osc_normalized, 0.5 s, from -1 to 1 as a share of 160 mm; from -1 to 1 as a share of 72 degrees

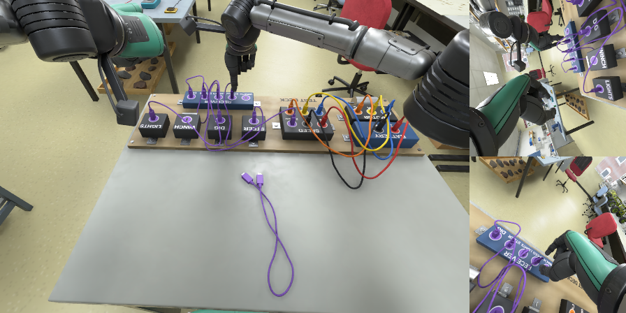R 687 2 84, -1 0 -100, 100 1 -1, 13, tips 15 27 124, 15 67 126, 7 43 74, -10 41 63, -22 39 59. L 563 194 206, 60 56 -57, -67 74 3, 13, tips 15 -27 124, 15 -67 125, 6 -44 74, -10 -40 66, -22 -39 60. Base. Head 0 40. Camera 163 0 399, 64 0 -77, 0 -100 0

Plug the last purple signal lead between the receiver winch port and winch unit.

[-0.044, -0.254, 0.451, -0.062, -0.063, 0.115, 0.74, 0.000, 0.000, 0.000, 0.000, 0.000, 0.000, 0.000, 0.000, 0.000, 0.000, -0.007, 0.012, 0.000, 0.000, 0.000, 0.000, 0.000, 0.000, 0.000, 0.000, 0.000, 0.73, 0.000, 0.000, 0.000, 0.000, 0.000, 0.000, 0.000, 0.000, 0.000, 0.000, 0.000, 0.000, 0.000, 0.000, 0.000, 0.000, 0.000, 0.000, 0.000, 0.000]
